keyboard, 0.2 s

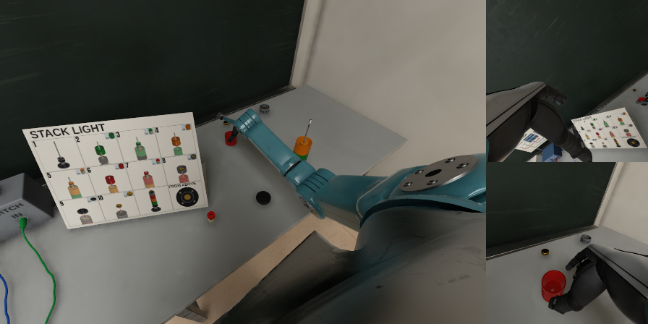R -32 526 615, -44 87 23, 46 0 89, 42, tips 15 7 124, 15 86 126, 7 43 74. L -153 -121 229, -7 99 9, 61 12 -78, 96, tips 15 12 123, 21 -106 124, 4 -106 125. Base. Camera 580, 0 75 66, 100 0 0

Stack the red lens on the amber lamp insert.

R> a10 f13 w5
